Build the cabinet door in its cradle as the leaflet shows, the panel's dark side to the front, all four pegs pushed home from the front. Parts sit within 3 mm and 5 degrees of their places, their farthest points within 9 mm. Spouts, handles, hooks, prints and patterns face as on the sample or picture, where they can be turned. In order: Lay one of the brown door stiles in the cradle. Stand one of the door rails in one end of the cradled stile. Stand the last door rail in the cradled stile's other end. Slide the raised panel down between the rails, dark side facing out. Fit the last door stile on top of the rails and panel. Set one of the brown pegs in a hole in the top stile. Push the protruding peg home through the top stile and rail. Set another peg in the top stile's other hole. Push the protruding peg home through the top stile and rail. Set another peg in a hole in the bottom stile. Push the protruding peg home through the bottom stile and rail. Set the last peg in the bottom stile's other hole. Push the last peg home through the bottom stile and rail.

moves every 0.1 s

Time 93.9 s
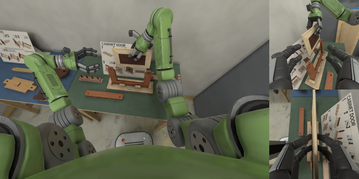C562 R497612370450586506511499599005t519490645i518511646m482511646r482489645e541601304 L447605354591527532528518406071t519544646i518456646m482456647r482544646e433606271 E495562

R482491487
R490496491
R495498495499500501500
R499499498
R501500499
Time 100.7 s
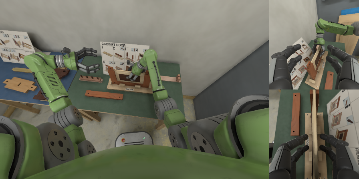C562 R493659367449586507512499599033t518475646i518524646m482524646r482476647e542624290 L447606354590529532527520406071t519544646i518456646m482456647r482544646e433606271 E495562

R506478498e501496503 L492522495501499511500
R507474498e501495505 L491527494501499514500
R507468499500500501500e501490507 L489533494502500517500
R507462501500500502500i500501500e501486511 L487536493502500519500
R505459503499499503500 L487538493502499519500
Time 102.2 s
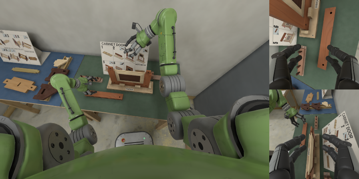C562 R492607377429570500506506600046t518469646i518531646m482531646r482469647e544599309 L425666345526588540498542409071t519544646i518456646m482456647r482544646e445627254 E495562

L490533493502499517500
L492526495501499514500
L494518497501499510500
L496511498501499506500
L498506498501499503500
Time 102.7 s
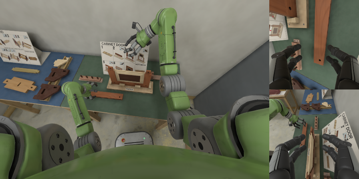C562 R492607378428570500506506600046t518469646i518531646m482531646r482469647e544599309 L420678343506591542490542410071t519544646i518456646m482456647r482544646e449632248 E495562

hold
hold
L500500499
hold
L501500499499500501500t500497500i500503500m500503500r500497500
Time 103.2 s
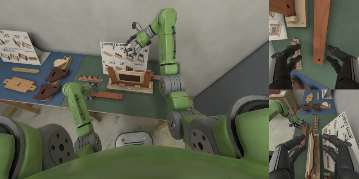C562 R492607377428570500506506600046t518469646i518531646m482531646r482469647e544599309 L419679343505590542490543410071t519544646i518456646m482456647r482544646e450632247 E495562

L501502500496500501500t500496500i500505500m500505500r500495500
L501506502492500501500t500487499i500519498m500518498r500481498
L501510503488500501500t500498500i500503500m500503500r500497500
L500512504486500502500i500497500m500498500r500503500
L500513504485500502500t500505501
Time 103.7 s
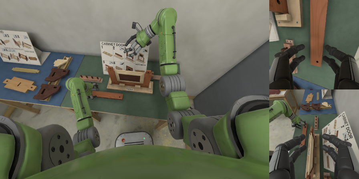C562 R492607378428570500506506600046t518469646i518531646m482531646r482469647e544599309 L419684344503596527489527404057t519537646i518464646m482464646r482536646e447630255 E495562

L501513504484500502500m500496500
L501514503486500502500
L501515503488500502500
L501516502491500501500
L501515501494500501500
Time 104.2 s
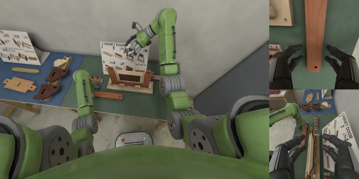C562 R492607377428570500506506600046t518469646i518531646m482531646r482469647e544599309 L420691345500600505489505401063t519540647i518460646m482460646r482540646e443627269 E495562

L500513500497500501500
L500511499499500500500
L500508499
L500505499
hold
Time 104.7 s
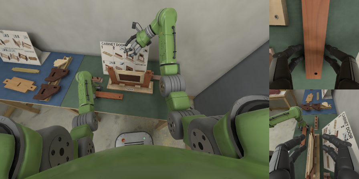C562 R492607377428570500506506600046t518469646i518531646m482531646r482469647e544599309 L420698345500600500489500401063t519540647i518460646m482460646r482540646e443628272 E495562

L501500499
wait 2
Lt500497500i500503500m500503500r500497500
Lt500495500i500505500m500505500r500495500
Lt500495500
Lt500495500i500505500m500505500r500495500
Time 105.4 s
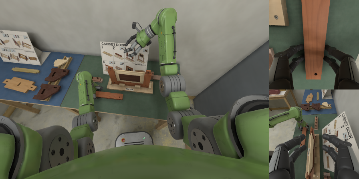C562 R492607377428570500506506600046t518469646i518531646m482531646r482469647e544599309 L420698345500600500489500401056t519535647i518464646m482464646r482536646e443628271 E495562

Lt500495500i500505500m500505500r500495500
Lt500495500m500505500
Lt500495500i500504500m500505500r500496500
Lt500500499i500499500m500499500r500496500
Lt500498499i500501500m500502500r500499500
Lt500490498i500513498m500513497r500489498
Lt500482496i500525494m500526493r500478494
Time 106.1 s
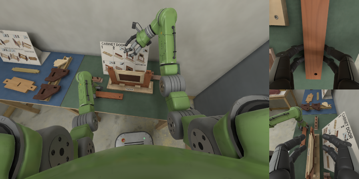C562 R492607377428570500506506600046t518469646i518531646m482531646r482469647e544599309 L420698345500600500489500401046t519530646i518468646m482468646r482530646e443628271 E495562

Lt500478493i500531489m500532489r500470490
hold
Li500530490r500472490
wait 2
R495500499496500500500 L500493499
R490501500492501499500 L501486499
R485503500489501499500 L503478502503500500500
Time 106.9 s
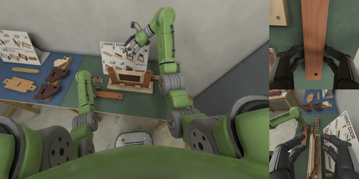C562 R490607378429570496507512599046t518469646i518531646m482531646r482469647e543597311 L420695345500600500489500401044t519529646i518469646m482469646r482529646e443627271 E495562

R482504499487501499500 L506473503505500499500
R479505499485501499500 L510466506508499498500
R477505500483501499500 L514461508511499497500
R477505500484502499500 L517458510514500497500
R479504500486502498500 L518455511517500497500
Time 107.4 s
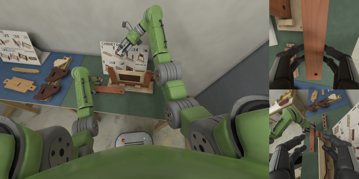C562 R478610377430568478509539591046t518469646i518531646m482531646r482469647e537588318 L426678349502598517490518402044t519529646i518469646m482469646r482529646e446626265 E495562

R485503499489501499500 L517453511518500497500
R490502499492501500500 L516453511519501497500
R494501499495501500500 L514453511519501498500
R497500499 L513453511519501498500
R500499498499500500500 L511454512519501498500
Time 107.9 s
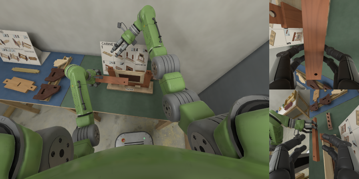C562 R473612378431565469511552585046t518469646i518531646m482531646r482469647e534582322 L433652357506586550490550414044t519529646i518469646m482469646r482529646e449625256 E495562

R501499498 L511456513519501498500
L512458516519501498500
L512461518519501497500
L512465519518501497500
L512470518516501498500
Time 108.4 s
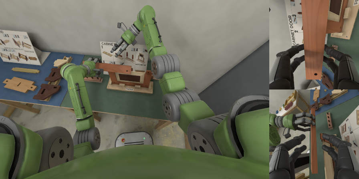C562 R473612378431565469511552585046t518469646i518531646m482531646r482469647e534582323 L439631367509565576491576436044t519529646i518469646m482469646r482529646e450626253 E495562

L510477515512500498500
L508485511509500498500
L505491506506500498500
L503494503
Le498512508
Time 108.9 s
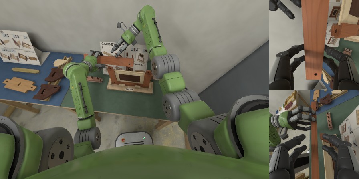C562 R473612378431565469511552585046t518469646i518531646m482531646r482469647e534582322 L443623373511553584493585448044t519529646i518469646m482469646r482529646e450627254 E495562

L501498499501500500500
hold
hold
R497503496t500502500i500497500m500498500r500503500 L501499498500500499500
R492508494t500504500i500495500m500495500r500505500
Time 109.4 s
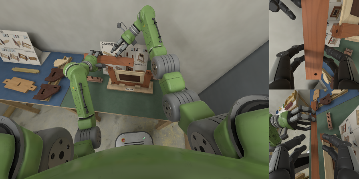C562 R472612377431565469511552585045t518469646i518530646m482531646r482469647e534582322 L443623373511552585493585448044t519529646i518469646m482469646r482529646e450629255 E495562

R489511493501500500500r500505500
R487512493t500500501i500499500m500499500r500502500 L500499499
R486513492t500507498i500489497m500490497r500511497
R486512492t500502500i500499500m500499500r500501500
R488511493t500505499i500493499m500493499r500508498
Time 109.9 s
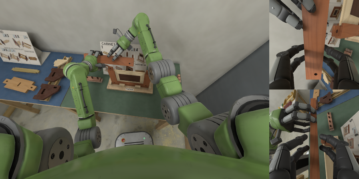C562 R465619374431565469511552585029t518476645i518521645m482522645r482479645e530588320 L443623373511552585493585448044t519529646i518469646m482469646r482529646e450629255 E495562

R491509494t500498501i500504501m500503501r500496501
R494506495t500499501i500503501m500503501
R496503496
hold
R500500498
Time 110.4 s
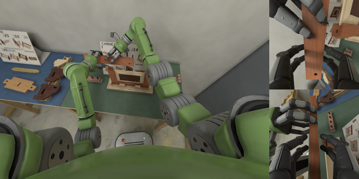C562 R461622373431565469511552585034t518475647i518525647m482525646r482475646e529590319 L443623373511552585493585448044t519529646i518469646m482469646r482529646e450629255 E495562

hold
hold
Rt500503500i500497500m500498500r500502500
Rt500505500i500495500m500495500r500504500
Rt500505500r500504500
Rt500505500i500495500m500495500r500504500
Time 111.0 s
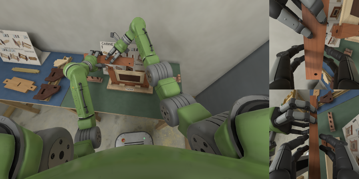C562 R461623373431565469511551585026t518479647i518521647m482522646r482478646e529590319 L443623373511552585493585448044t519529646i518469646m482469646r482529646e450629255 E495562

Rt500505500i500495500m500495500r500504500
Rt500505500i500495500m500495500r500504500
Rt500501500i500498500m500495500r500504500
Ri500500499m500501500r500504500
Rt500507497i500491497m500492497r500507498
Rt500521491i500473488m500474488r500524489
Rt500531484i500459476m500459476r500538477
Rt500533481i500456471m500456471r500542472
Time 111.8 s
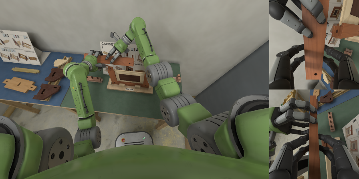C562 R461623373431565469510551585015t518484646i518516646m482516646r482484646e529590319 L443623373511552585493585448044t519529646i518469646m482469646r482529646e450629255 E495562

hold
Lt500480494i500530489
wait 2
Lt500490497i500516496m500516496r500485496
Lt500500499i500501500m500501500r500499500
Lt500501500i500499500m500499500r500501500
Lt500501500i500498500m500498500r500501500
Lt500501500i500498500m500498500r500501500
Lt500502500i500498500m500498500r500502500
Lt500509500i500492500m500492500r500509500
Li500493500m500493500
Lt500506500
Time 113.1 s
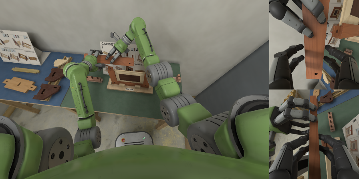C562 R461623373431565469511552585015t518485646i518516646m482516646r482484645e529590318 L443623373511552585493585448058t519537646i518463646m482463647r482537646e450629255 E495562

R501498499 Lr500502500
hold
hold
hold
L500496493t500494500i500506500m500506500r500494500
L499493487t500489500i500511500m500511500r500489500
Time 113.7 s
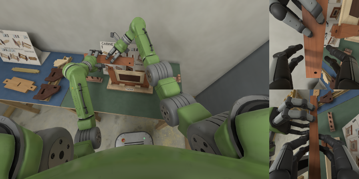C562 R461623373431565469511552585015t518485646i518516646m482516646r482484645e529590319 L443622372511552585493585448063t519540646i518460646m482461646r482539646e450629254 E495562

L498492484500499499500t500488500i500512500m500512500r500488500
R502498498 L496494484499499496500t500488500i500512500m500512500r500488500
R506497501503501501500 L495497486497498493500t500499500i500503500m500503500r500498500
R510496506507503501500 L493501488496497491500t500493499i500511498m500511498r500489498
R515494509510504501500 L493506492495496488500t500498500i500502500m500502500r500499500
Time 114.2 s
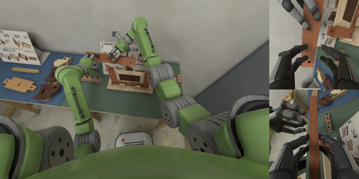C562 R463622374430566474512548587015t518485646i518516646m482516646r482484645e530592318 L440620365514554583503584445036t519527646i518474646m482474646r482526646e450628250 E495562

R519493509511505501500e506505496 L492512495494495485500t500496500i500504500m500504500r500496500e496505505
R525494508513505500500 L491515498494495484500t500496499i500506499m500506499r500494499
R530497505514505498500 L491518501494495484500t500488496i500518494m500518494r500482494
R534500497514503496500 L490520502494495483500t500500501i500501500m500501500r500500501
R536505490514500494500 L490521503494495483500i500494502m500494502
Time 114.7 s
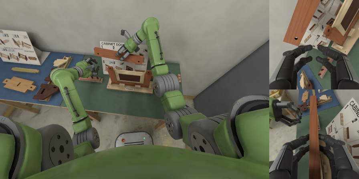C562 R477620378430571496520525595015t518485646i518516646m482516646r482484645e537599309 L436629365523557579531572438012t519516644i518488643m482488643r482513643e448628252 E495562

R535510483513497494500 L489522504494495484500
R532513478512495494500 L489524506494495484500
R526514478511494496500 L489525507495495483500
R520514482509495498500 L489527508494496483500
R513512487505496499500 L488529509494496484500
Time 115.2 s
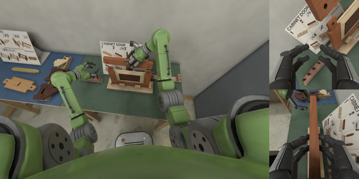C562 R493627369436576508514501599015t518485646i518516646m482516646r482484645e544610295 L429644370536556574558549435028t519522647i518478646m482478646r482521647e444629257 E495562

R507509492503497499500 L487530510494495484500
R503506496 L487532510494495484500
L487533511494496484500
L486535511495495483500
L486535511495495483500
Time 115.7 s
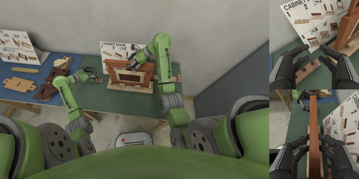C562 R494630368436576508512499599015t518485646i518516646m482516646r482484645e545613292 L422662376547551572575520437028t519522647i518478646m482478646r482522647e437629265 E495562

L486534510495496485500
L487530509496497488500
L489524506497497490500
L493517504497498493500
L496510502498498496500
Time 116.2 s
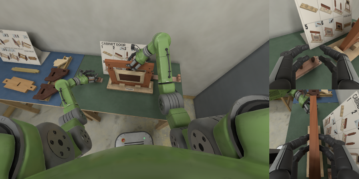C562 R494630368436577508512499599015t518485646i518516646m482516646r482484645e545613292 L417675380554546571579502439028t519522647i518478646m482478646r482522647e428626275 E495562

L498504500
L500501499
L501500499500500500500
hold
R501500499
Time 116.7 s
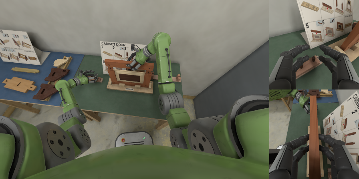C562 R494630368436577508512499599015t518485646i518516646m482516646r482484645e545613293 L416677380554545571580500440028t519522647i518478646m482478646r482522647e427626276 E495562

Rt500533481i500456470m500456470r500542471
R501501499t500533480i500455469m500455469r500543470
R501503499500500501500
R501505499
R501505499
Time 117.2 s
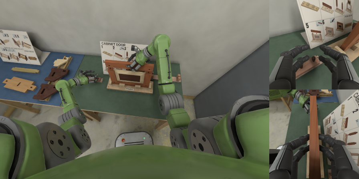C562 R494632368436576508512500599015t518485646i518516646m482516646r482484645e545613292 L416677380554545571580500440028t519522647i518478646m482478646r482522647e427626276 E495562

R501504499
R501504498
R501505498
R501506498
R501505499
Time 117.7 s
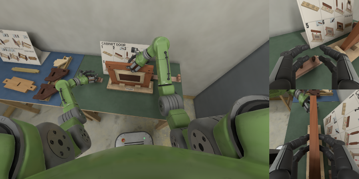C562 R494635368436576508512500599015t518485646i518516646m482516646r482484645e545615291 L416677380554545571580500440028t519522647i518478646m482478646r482522647e427626276 E495562

R501504499
R501505499
R501505499
R501505499
R501504499
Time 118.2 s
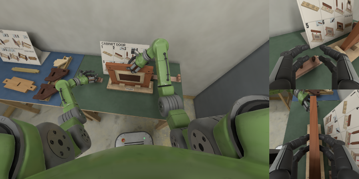C562 R494637368436576508512500599015t518485646i518516646m482516646r482485645e545616291 L416677380554545571580500440028t519522647i518478646m482478646r482522647e427626276 E495562

R501506498
R501505499
R501506499
R500505499
R500504499
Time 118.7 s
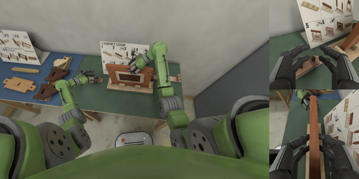C562 R494641368435576508512500599015t518485646i518516646m482516646r482485645e545617290 L416677380554545571580500440028t519522647i518478646m482478646r482522647e427626276 E495562

R501504499
R501506498
R501508498
R501510499
R500511499
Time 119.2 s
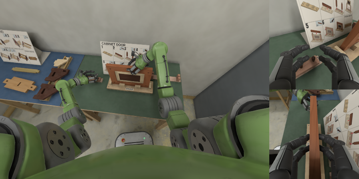C562 R494641369435575509512499599015t519485646i518516646m482516646r482485645e545618291 L416677381554545571580500440028t519522647i518478646m482478646r482522647e427626277 E495562

R500512499
hold
hold
R500509498
R500507498
R500504498
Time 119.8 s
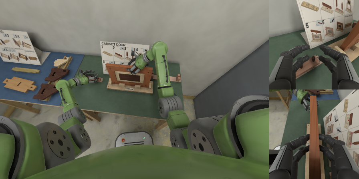C562 R494641369435576509512499599015t519485646i518516646m482516646r482485645e545618291 L416677381554545571580500440028t519522647i518478646m482478646r482522647e426626277 E495562

R501502498
hold
hold
L502502500
L503507502
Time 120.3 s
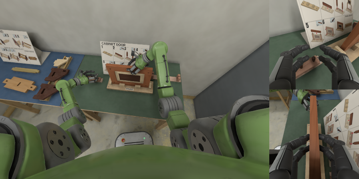C562 R494641368435576509512499599015t518485646i518516646m482516646r482485645e545618290 L416678381554545571580500440028t519522647i518478646m482478646r482522647e427626277 E495562

L504511504
L503511504
L503511503
L503509503
L503506502
